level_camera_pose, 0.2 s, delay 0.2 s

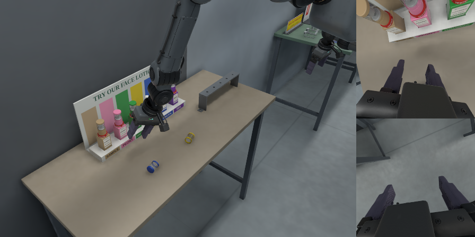R 696 678 1322, -2 98 20, 79 -11 61, 94. L -151 677 798, -44 90 5, 81 38 45, 47. Base. Camera 1611, 0 60 80, 100 0 0
R674670580498598520579489561094 L462669450456590505581538545047 B500500500

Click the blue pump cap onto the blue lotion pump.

R674670581 L469675439488598512598513489047
